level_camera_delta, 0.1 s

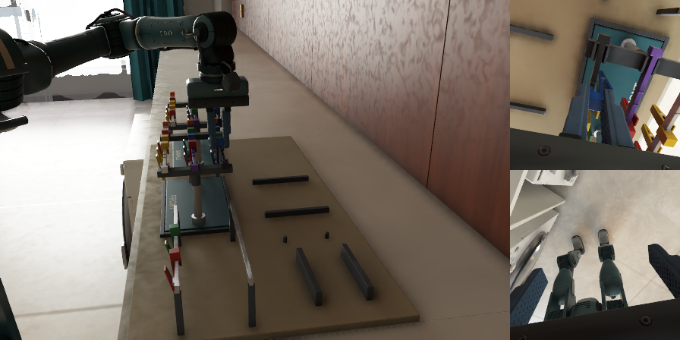R -363 223 325, 0 100 0, -58 0 -82, 110. L -73 306 913, 0 100 1, -99 0 -15, 14. Base. Camera 481, -1 37 93, 100 2 0

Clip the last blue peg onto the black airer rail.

R500500500 L504506500501500501486 B500500500
